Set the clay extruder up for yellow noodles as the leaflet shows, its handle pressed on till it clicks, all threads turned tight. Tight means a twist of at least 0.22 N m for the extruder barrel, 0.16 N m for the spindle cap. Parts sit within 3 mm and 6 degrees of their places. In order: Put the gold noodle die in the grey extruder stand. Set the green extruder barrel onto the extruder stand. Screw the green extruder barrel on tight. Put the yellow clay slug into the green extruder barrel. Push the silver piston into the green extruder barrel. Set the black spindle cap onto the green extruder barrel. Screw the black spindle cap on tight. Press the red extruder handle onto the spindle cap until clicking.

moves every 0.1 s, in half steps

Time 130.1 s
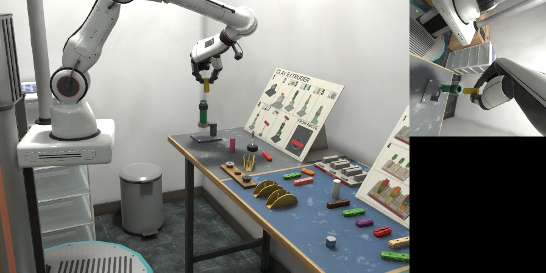C518 R501575649503582557400501505005t522548676i523584678m509564589r486561579l469560572e434493598

R484510513502496502500
R492516504
R496514498
R498506498
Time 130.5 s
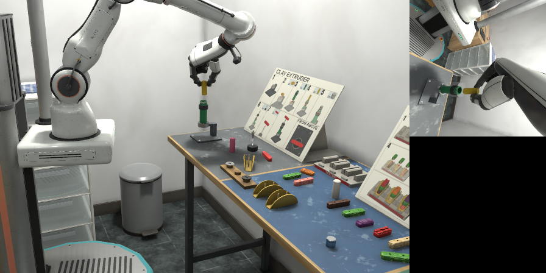C518 R500578650502582557400500504005t522548676i523584678m509564589r486561579l469560572e434493599

hold
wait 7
R498498496
hold
hold
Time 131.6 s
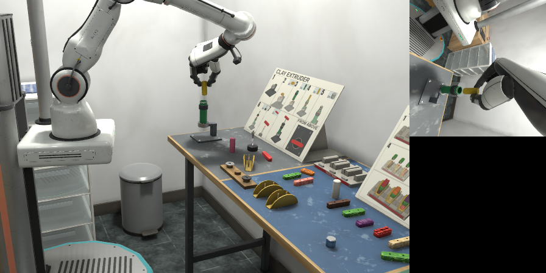C518 R500578650502582557400500504005t522548676i523584678m509564589r486561579l469560572e434493598

hold
R498510502498500506500
R498522506496500510500
R500526506498500508500
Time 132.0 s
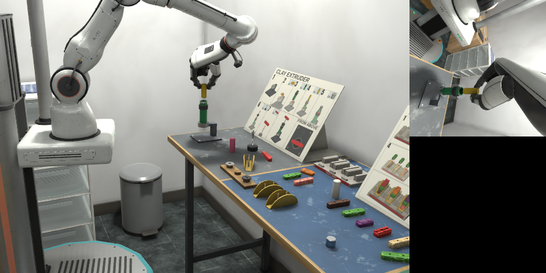C518 R500582651498583556400495504005t522548676i523584678m509564589r486561579l469560572e437495599

R498520502500500504500
R496514498
R498512498
R498514498
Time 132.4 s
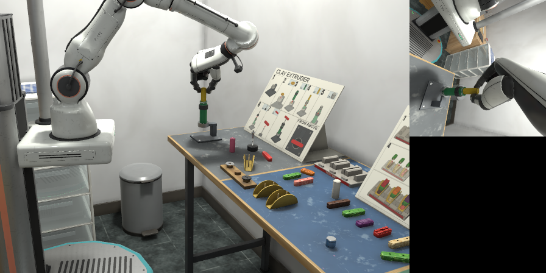C518 R499585651497583556400494504005t522548676i523584678m509564589r486561579l469560572e439496600

R498520498
R498522500
R498522500
R498516498
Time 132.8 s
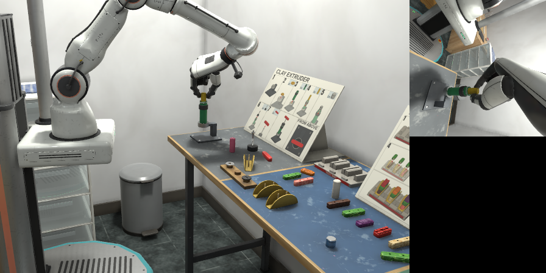C518 R499590651497583556400494504005t522548676i523584678m509564589r486561579l469560572e441498600

R498510498
Rt502509497i500492497
hold
hold
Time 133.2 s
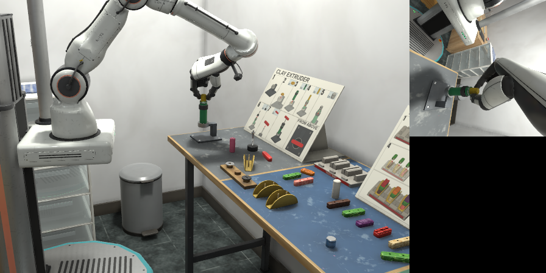C518 R499592651497583556400494504005t523548676i522583678m509564589r486561579l469560572e441498600

hold
R498496498t502507499i501494499
Rt500502500i500498500
Rt500499500i500501500
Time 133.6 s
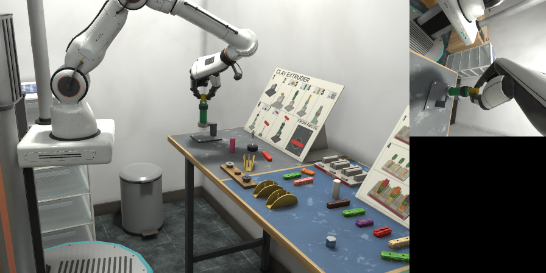C518 R499591651497583556400494504006t523547676i522584678m509564589r486561579l469560572e441498600

hold
Rt500498499i500502499
Rt500498500i500502500
Rt500495500i499506500m500499502r500499502l500499502
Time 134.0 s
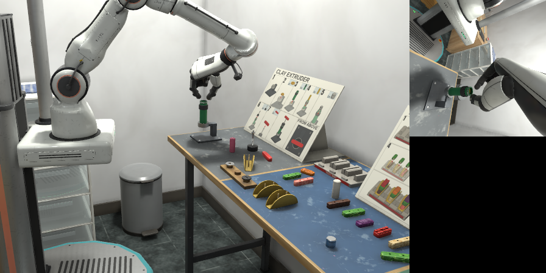C518 R499591651497583556400494504009t523545676i522586678m509564589r486561579l469560572e441498600

Rt499496500m500501505r500496504l500500504
Rt499497500i499505500m500498509r500497509l500498505
Rm500499505r500499506l501497508
R498494498t500497500i500503500m499498509r500500504
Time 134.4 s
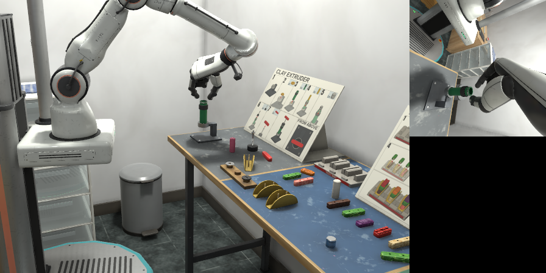C518 R499591651497583556400494504015t522541676i522593678m509562597r486557588l469556580e441498600

R498472498t500492500i500507500m499500508r500500503l501500504
R500448496500498498500r500500503l501500502
R507442480498494490500t499495501r500500503l501500502
R513452462499490480500m500500501r500500503
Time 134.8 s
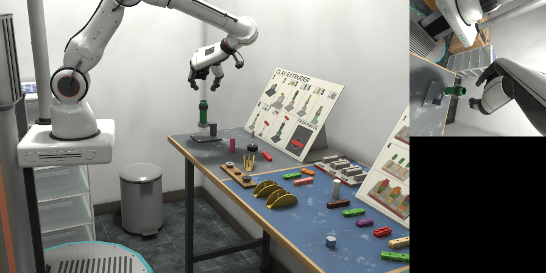C518 R501581648500583555400500501026t521533677i522600678m509562605r486557591l470556583e438495599

R522474443497484472500m500500501r500500503l500499502
R529494427495480464500
R531504421493476462500
R531502415489474462500l501500500
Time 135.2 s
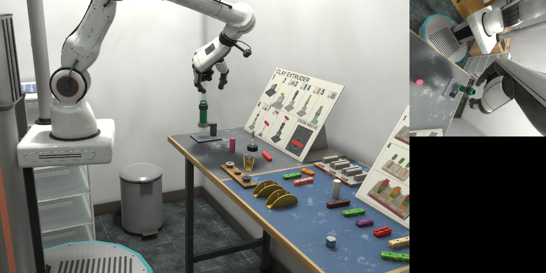C518 R508580632514583554405526484026t521533677i522600678m509562605r486557593l469555585e431491596

R531498417487474462500
R529494417487474464500
R529490417485472465500
R529490417483472465500
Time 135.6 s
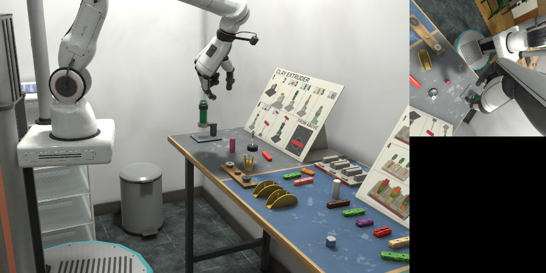C518 R516579614526582551421548462026t521533677i522600678m509562605r486557593l470555585e423487592

R531486419483470465500
R531484419483470467500
R531484419483470469500
R531484419483468469500
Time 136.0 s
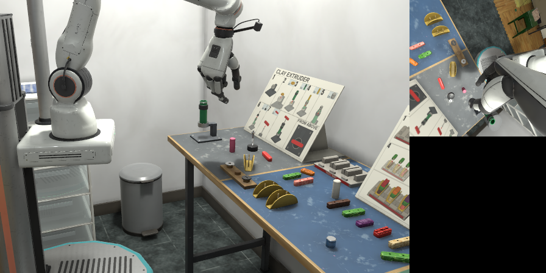C518 R523576598533580550443559443026t521533677i522600678m509562605r486557593l470555585e416484590

R533482421483468471500
R533482423481466471500
R535484423481466473500
R537486421481468473500
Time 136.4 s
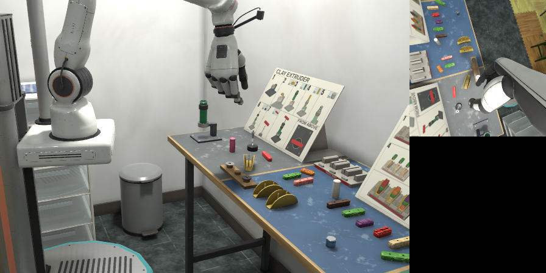C518 R531572581536579549474559424026t521533677i522600678m509562605r486557593l470555585e411483588

R539490417481468473500
R541492411481468471500
R541496407481468471500
R543498405479468473500
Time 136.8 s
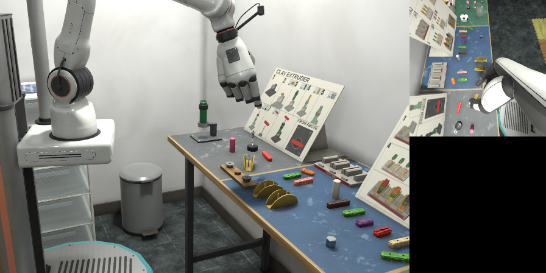C518 R541571562539578549507550414026t521533677i522600678m509562605r486557593l470555585e411483585

R543496409475470475500
R545496414473470475500
R545496420473470477500
R545494424471470479500
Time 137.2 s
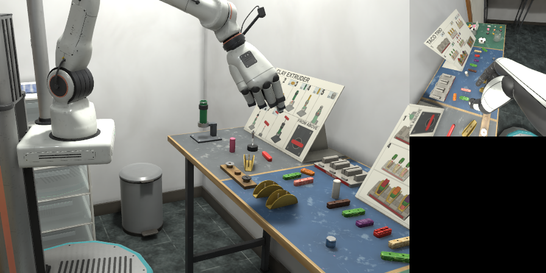C518 R553570540540581543540527412026t521533677i522600678m509562605r486557593l470555585e416485579

R545494428467472483500
R544496432465472485500
R544500436465472485500
R546502436464474487500
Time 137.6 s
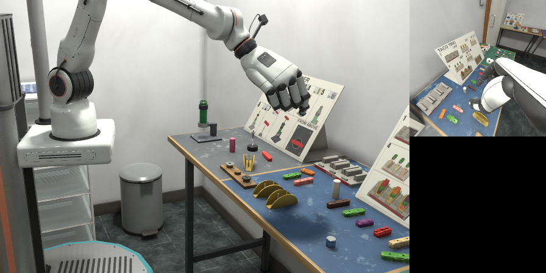C518 R563570524539587530561500421026t521533677i522600678m509562605r486557593l470555585e423489574

R546502438464476489500
R546504442462476491500
R542508441460476495500
R538512439460478497500
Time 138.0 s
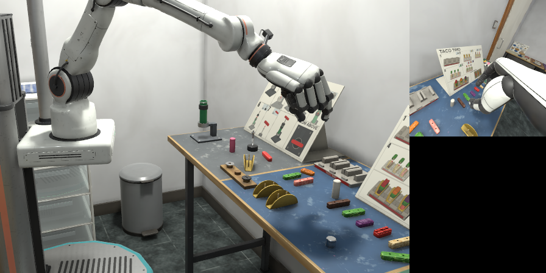C518 R573571509538592512575477438026t521533677i522600678m509562605r486557593l470555585e432495567

R534518437460478499500
R530522435458478500500
R526526437460480505500
R520532439460478507500
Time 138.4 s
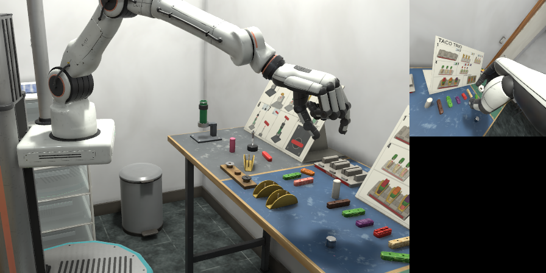C518 R579577494534593489585464461026t521533677i522600678m509562605r486557593l470555585e439502561

R516538441462476509500
R510542440464478513500
R506544444465476515500
R502550450467472517500
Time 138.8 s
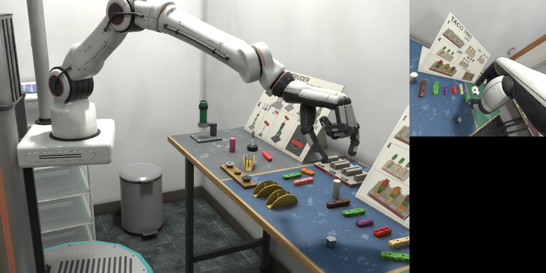C518 R581585481528592471593467485026t521533677i522600678m509562605r486557593l470555585e446511554

R496554454469472517500
R492556456471472519500
R489556460473470519500
R487558460473468519500
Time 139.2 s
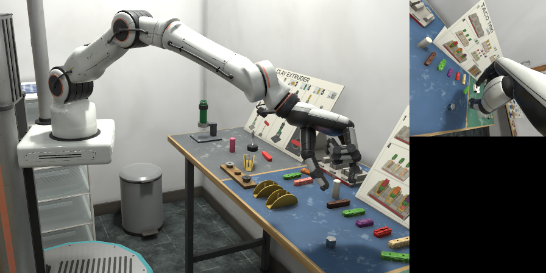C518 R579600469522586455597483516026t521533677i522600678m509562605r486557593l470555585e450522547

R485558463475470519500
R485558467479472517500
R487556476484478511500
R489552484490486506500
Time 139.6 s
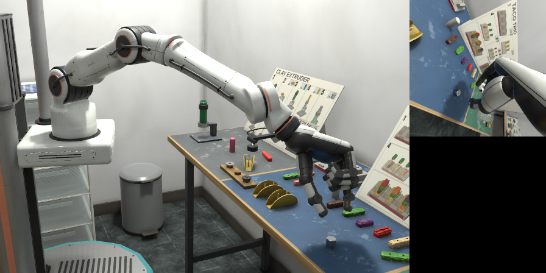C518 R576613461522581446593499536026t521533677i522600678m509562605r486557593l470555585e453532541

R494542494496494504500
R496530498
R498516502
hold
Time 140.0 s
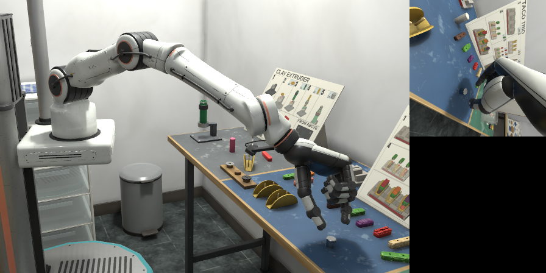C518 R576619461521581446593500537026t521533677i522600678m509562605r486557593l470555585e454536540

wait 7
R498496504
hold
hold
R498496502
hold
R498498502
